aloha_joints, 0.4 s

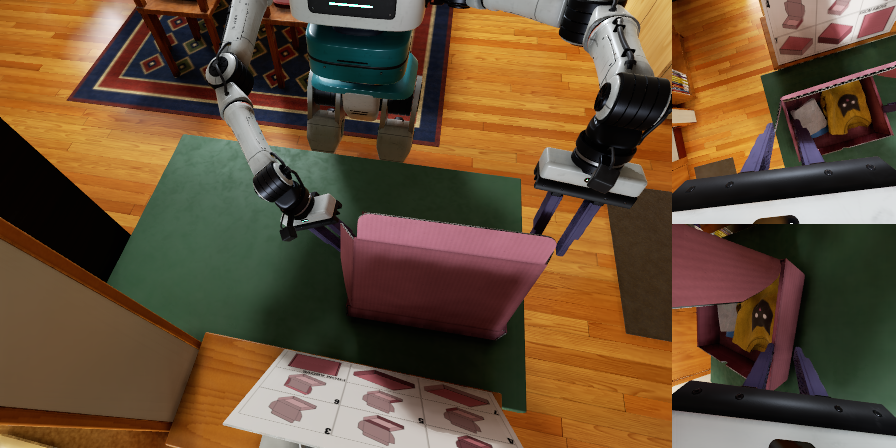R joints 73 3 -75 44 -84 67 31, 594 79 74, 0 56 -83, 3 -83 -56, 37. L joints 110 47 -98 54 95 -87 0, 629 439 293, 29 -1 -96, -11 -99 -3, 36. Torso joints 329. Base. Camera 986 180 903, -46 -15 -87, -22 97 -5
[1.916, 0.820, -1.705, 0.937, 1.663, -1.513, -0.004, 0.28, 1.278, 0.054, -1.306, 0.764, -1.460, 1.170, 0.540, 0.29, 0.329, 0.000, 0.000, 0.000]

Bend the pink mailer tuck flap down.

[1.972, 0.850, -1.692, 1.046, 1.624, -1.562, -0.138, 0.31, 1.277, 0.044, -1.315, 0.752, -1.469, 1.168, 0.542, 0.28, 0.329, 0.000, 0.000, 0.000]
